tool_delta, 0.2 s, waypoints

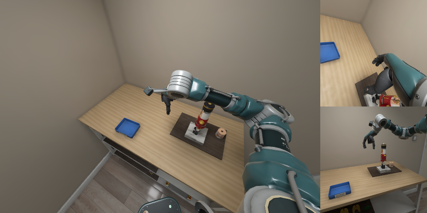R 30 394 385, 0 100 0, -16 0 99, 78, tips 15 0 124, 24 93 126, 6 93 125, -10 40 66, -21 39 60. Base. Camera 713, 0 72 69, 100 0 0

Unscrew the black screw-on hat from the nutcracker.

R443492477500500507498t500501500i500500500m500500500r500500500l500501500 B500500500
